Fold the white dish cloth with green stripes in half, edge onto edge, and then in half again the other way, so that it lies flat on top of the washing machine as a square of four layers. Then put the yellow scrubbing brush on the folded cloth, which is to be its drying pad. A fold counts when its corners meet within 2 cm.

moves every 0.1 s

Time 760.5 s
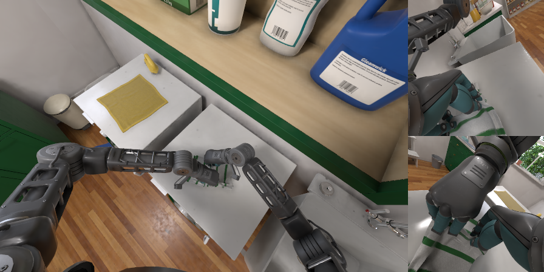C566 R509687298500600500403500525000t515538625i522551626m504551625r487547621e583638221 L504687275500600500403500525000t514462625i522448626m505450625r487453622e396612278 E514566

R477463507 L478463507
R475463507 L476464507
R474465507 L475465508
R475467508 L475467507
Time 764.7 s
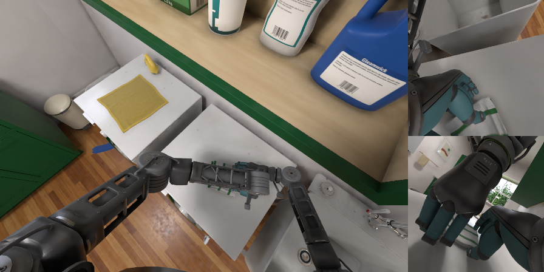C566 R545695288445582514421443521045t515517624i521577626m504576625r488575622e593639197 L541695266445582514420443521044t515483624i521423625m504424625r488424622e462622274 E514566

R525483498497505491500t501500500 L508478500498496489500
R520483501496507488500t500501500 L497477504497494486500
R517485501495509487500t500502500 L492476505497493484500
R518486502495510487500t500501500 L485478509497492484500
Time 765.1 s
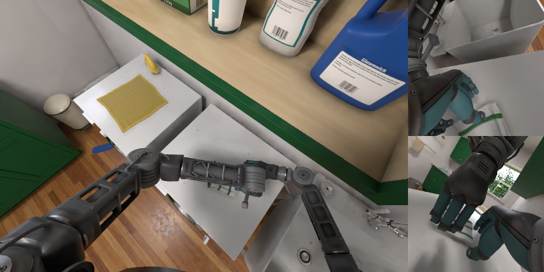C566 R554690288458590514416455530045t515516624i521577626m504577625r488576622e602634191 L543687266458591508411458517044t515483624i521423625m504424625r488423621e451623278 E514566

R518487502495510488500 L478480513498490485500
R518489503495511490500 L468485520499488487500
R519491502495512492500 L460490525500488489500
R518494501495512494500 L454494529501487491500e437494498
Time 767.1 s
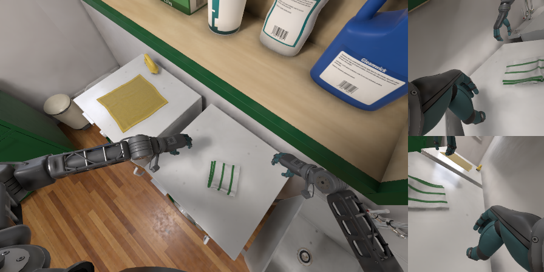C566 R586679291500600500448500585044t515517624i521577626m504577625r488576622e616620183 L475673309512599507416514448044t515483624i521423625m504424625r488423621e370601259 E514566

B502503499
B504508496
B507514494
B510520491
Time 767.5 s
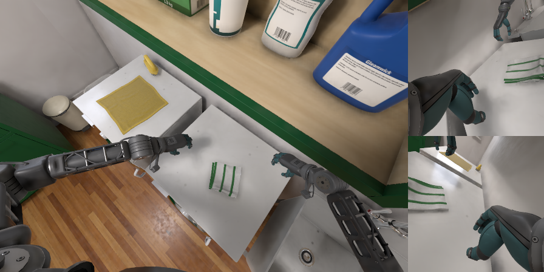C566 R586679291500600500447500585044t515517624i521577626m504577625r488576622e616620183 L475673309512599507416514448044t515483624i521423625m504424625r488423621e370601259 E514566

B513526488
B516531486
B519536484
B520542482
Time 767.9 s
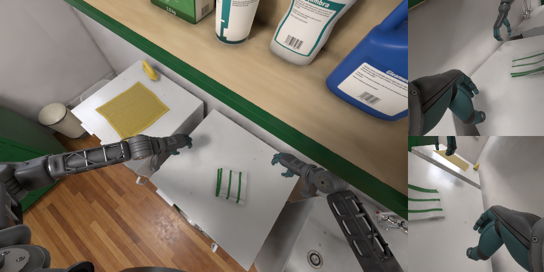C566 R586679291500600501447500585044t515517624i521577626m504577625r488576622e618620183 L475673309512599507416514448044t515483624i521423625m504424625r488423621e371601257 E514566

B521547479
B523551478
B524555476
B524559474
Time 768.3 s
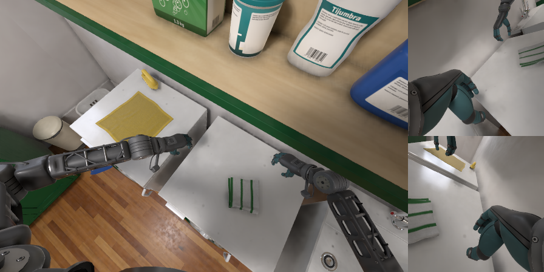C566 R586679291500600501447500585044t515517624i521577626m504577625r488576622e619620183 L475673309512599507416514448044t515483624i521423625m504424625r488423621e372601256 E514566

B524563473
B524566472
B524569472
B523571471
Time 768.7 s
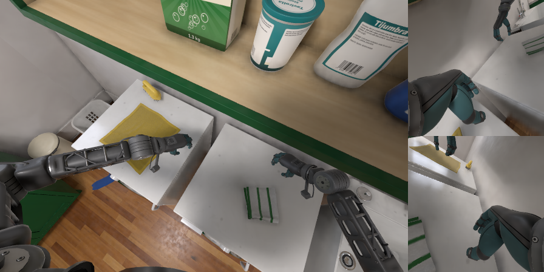C566 R586679291500600501447500585044t515517624i521577626m504577625r488576622e620620183 L475673309512599507416514448044t515483624i521423625m504424625r488423621e373601256 E514566

B521572471
B520572470
B518572470
B516572471
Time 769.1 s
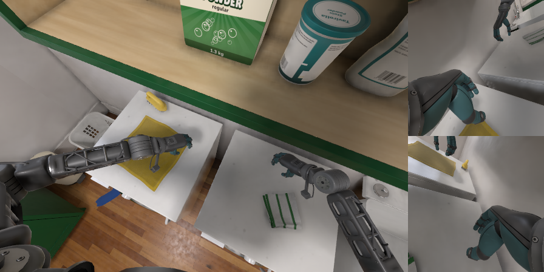C566 R586679291500600501447499585044t515517624i521577626m504577625r488576622e620620183 L475673309512599507416514448044t515483624i521423625m504424625r488423621e373601256 E514566

B514571472
B513569472
B511566473
R501500500 B509562475
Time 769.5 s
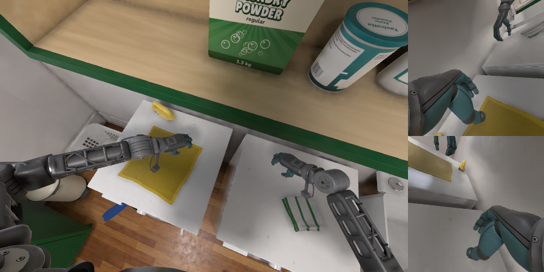C566 R586679291500600501447499585044t515517624i521577626m504577625r488576622e619620183 L475673309512599507416514448044t515483624i521423625m504424625r488423621e372601257 E514566

B507558477
B505554478
B504550480
B503545482
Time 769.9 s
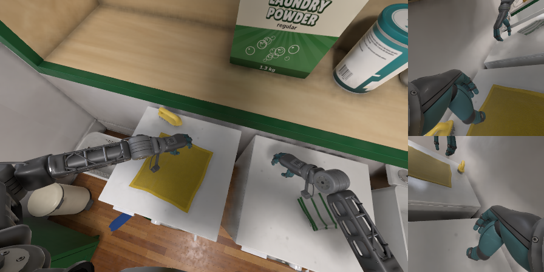C566 R586679291500600500447500585044t515517624i521577626m504577625r488576622e619620183 L475673309512599507416514448044t515483624i521423625m504424625r488423621e372601257 E514566

B502539484
B501533487
B501526489
B501520492
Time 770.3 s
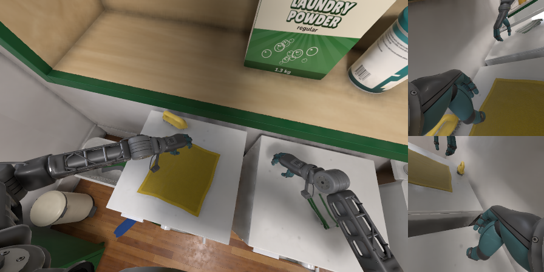C566 R586679291500600500447500585044t515517624i521577626m504577625r488576622e617620183 L475673309512599507416514448044t515483624i521423625m504424625r488423621e371601258 E514566

B500514494
B499508497
hold
hold
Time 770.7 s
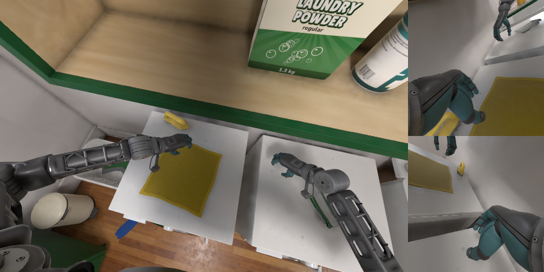C566 R586679291500600500447500585044t515517624i521577626m504577625r488576622e616620183 L475673309512599507416514448044t515483624i521423625m504424625r488423621e370601259 E514566

hold
hold
hold
hold
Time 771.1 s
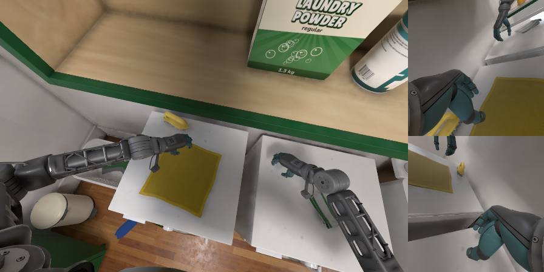C566 R586679291500600500447500585044t515517624i521577626m504577625r488576622e616620183 L475673309512599507416514448044t515483624i521423625m504424625r488423621e370601259 E514566

L495499516500495499500t500501500m500499500r500499500
L488499533501490499500
L484498546502487499500
L482497550502486499500
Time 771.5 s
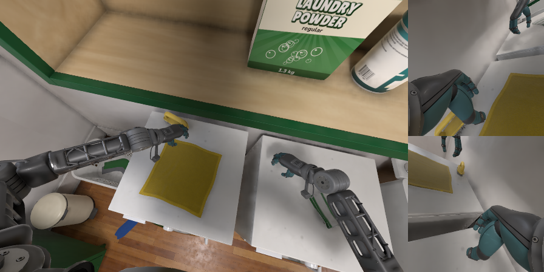C566 R586679291500600500447500585044t515517624i521577626m504577625r488576622e616620183 L470672323512599511424516437045t515483624i521423625m504423625r488422621e371602260 E514566

L481497553501485498500
L481498553501484498500
L482497552502484498500
L483498549502485499500
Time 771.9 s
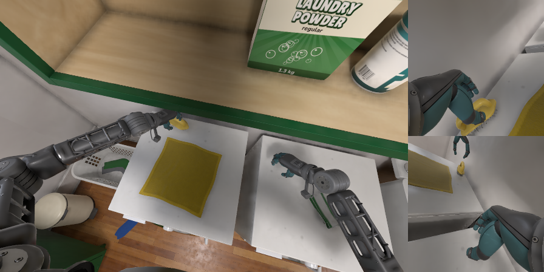C566 R586679291500600500447500585044t515517624i521577626m504577625r488576622e616620183 L462671345512598515441519422045t515483624i521423625m504423625r488422621e374605263 E514566

L485498543502488499500
L488499533502490499500
L493499519501494500500
hold
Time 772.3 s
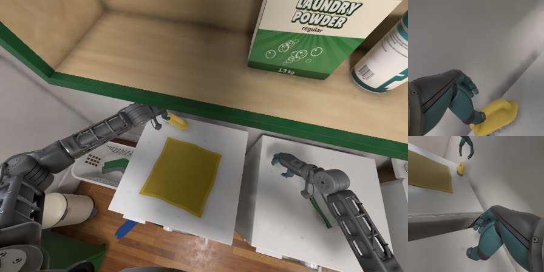C566 R586679291500600500447500585044t515517624i521577626m504577625r488576622e616620183 L457671357511598518451521416045t515483624i521423625m504423625r488422621e378607266 E514566

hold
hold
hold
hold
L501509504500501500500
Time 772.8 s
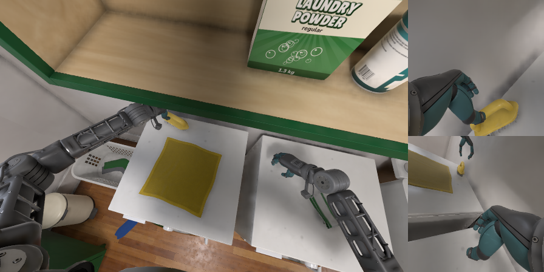C566 R586679291500600500447500585044t515517624i521577626m504577625r488576622e616620183 L457671357510598518451521416045t515483624i521423625m504423625r488422621e378608266 E514566

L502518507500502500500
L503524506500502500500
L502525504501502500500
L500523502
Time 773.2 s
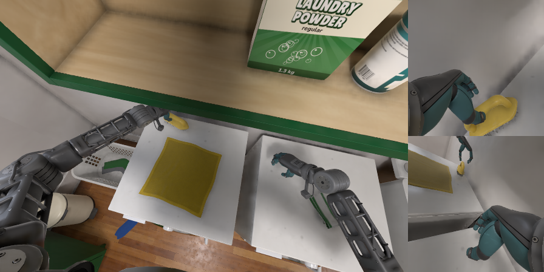C566 R586679291500600500447500585044t515517624i521577626m504577625r488576622e616620183 L458680360511598518448521417045t515483624i521423625m504423625r488422621e382611267 E514566

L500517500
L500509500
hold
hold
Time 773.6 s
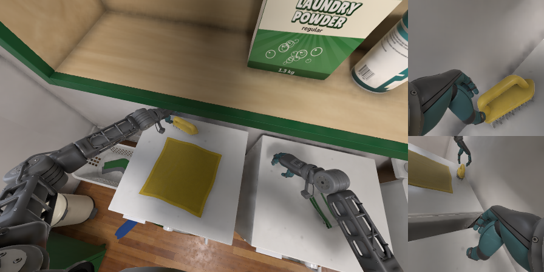C566 R586679291500600500447500585044t515517624i521577626m504577625r488576622e616620183 L458684360511598518448521417045t515483624i521423625m504423625r488422621e384613267 E514566

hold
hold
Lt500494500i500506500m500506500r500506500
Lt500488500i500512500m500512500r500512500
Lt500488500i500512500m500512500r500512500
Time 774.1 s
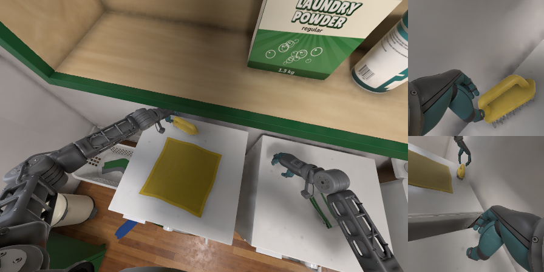C566 R586679291500600500447500585044t515517624i521577626m504577625r488576622e616620183 L458684360511598518448521417035t515479624i521429626m504428625r488428622e384613267 E514566

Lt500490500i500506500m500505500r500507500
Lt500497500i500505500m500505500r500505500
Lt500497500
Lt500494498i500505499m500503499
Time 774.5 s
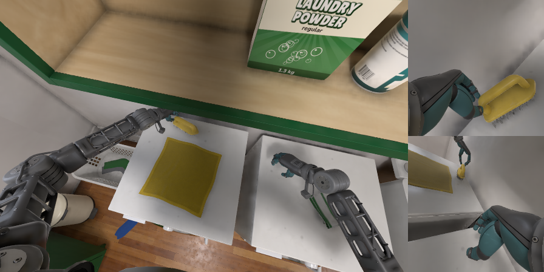C566 R586679291500600500447500585044t515517624i521577626m504577625r488576622e616620183 L458684360511598518448521417019t515470624i521436626m504437626r488436622e384613267 E514566

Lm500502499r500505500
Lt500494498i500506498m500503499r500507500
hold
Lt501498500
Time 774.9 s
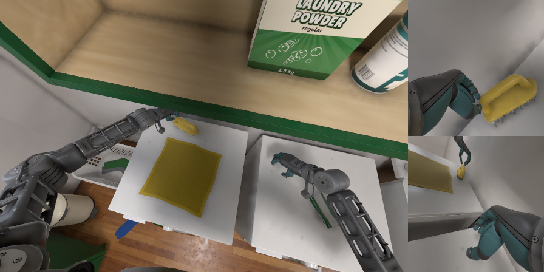C566 R586679291500600500447500585044t515517624i521577626m504577625r488576622e616620183 L458684360511598518448521417011t515466623i521440625m504440624r488443622e384613267 E514566

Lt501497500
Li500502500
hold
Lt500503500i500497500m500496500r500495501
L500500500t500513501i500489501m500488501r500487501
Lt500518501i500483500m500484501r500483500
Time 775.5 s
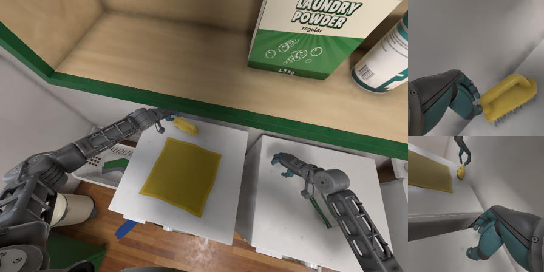C566 R586679291500600500447500585044t515517624i521577626m504577625r488576622e616620183 L458684360511598518448521417016t515468623i521437625m504436625r488439622e384613267 E514566

L500499500t500516501m500486501r500488499
L500498500i500492500r500490499
L501498500r500494500
L505498497e500499502
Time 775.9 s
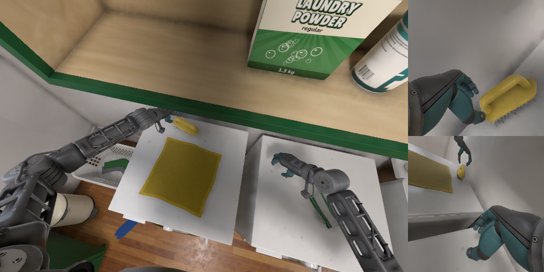C566 R586679291500600500447500585044t515517624i521577626m504577625r488576622e616620183 L459684360511598518448521417046t515483624i521423625m504422626r488423622e384613267 E514566

L511498494r500498500
L516499491
L520500488499500500500
L522501488
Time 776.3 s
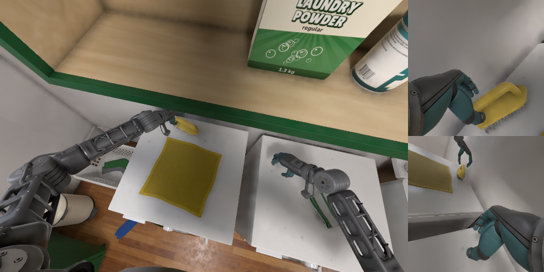C566 R586679291500600500447500585044t515517624i521577626m504577625r488576622e616620183 L465683356511598518448521417046t515484624i521423626m504422626r488422622e385614267 E514566

L520503490
L517504490
L513502493
L507501496
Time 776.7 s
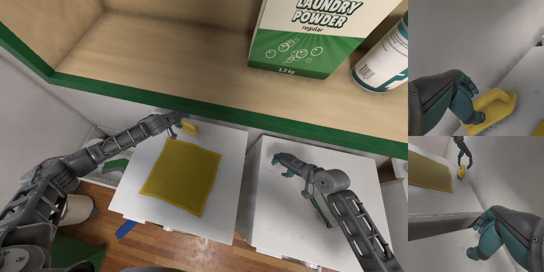C566 R586679291500600500447500585044t515517624i521577626m504577625r488576622e616620183 L472684352511598518448521417046t515484624i521423626m504422626r488422622e389618266 E514566

hold
hold
hold
Lt500494500i500506500m500506500r500506500
Lt500488500i500512500m500512500r500512500
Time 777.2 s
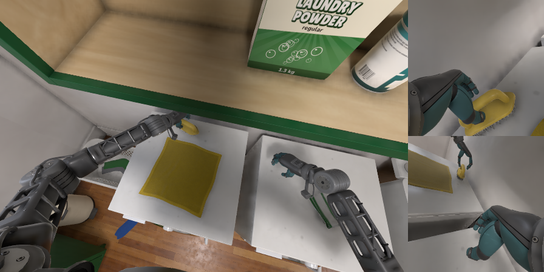C566 R586679291500600500447500585044t515517624i521577626m504577625r488576622e616620183 L473684352511598518448521417041t515481624i521426626m504425626r488425622e389619266 E514566

Lt500488500i500513500m500513500r500512500
Lt500490500i500506500m500506500r500507500
Lt501500500i500505500m500505500r500505500
Lt501492498i500506498m500502499r500505500
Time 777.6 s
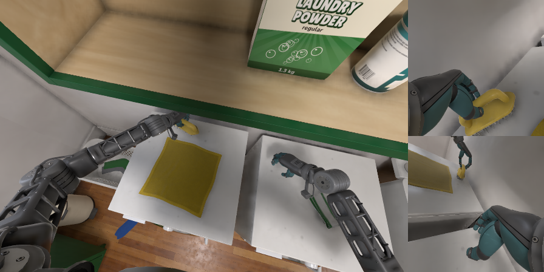C566 R586679291500600500447500585044t515517624i521577626m504577625r488576622e616620183 L472684352511598518448521417024t515473625i521435626m504435626r488436622e389619266 E514566

Lt502482494i499512496m501506497
L500501500t503472489i499515494m501506496
Lt502474490
Lt502474491i500516495m500507498r500505498
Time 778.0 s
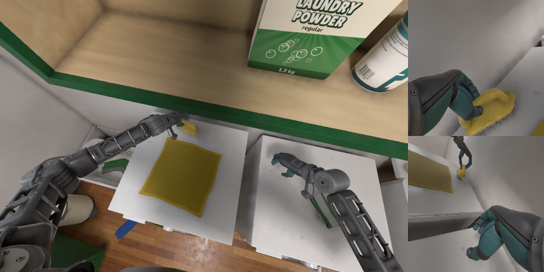C566 R586679291500600500447500585044t515517624i521577626m504577625r488576622e616620183 L472684352511598518448521417019t515470623i521436625m504436624r488438622e389619266 E514566

Lt502476491i500517494m500508498
hold
Lt502475491
L500500499t502476491i499515495m500506498r501503499
L500492497
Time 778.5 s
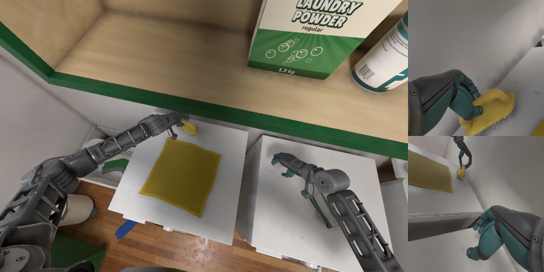C566 R586679291500600500447500585044t515517624i521577626m504577625r488576622e616620183 L472684352511598518448521417018t516470624i522437625m504437625r488440621e389619266 E514566

L500482495499499500500t501477492
L500473487499496500500t501479493i499514496m500507498
L503472476500493500500t501494498i499504499r500498500
L506480463500488500500t500514506i500492503m500495503r499495501e492506482
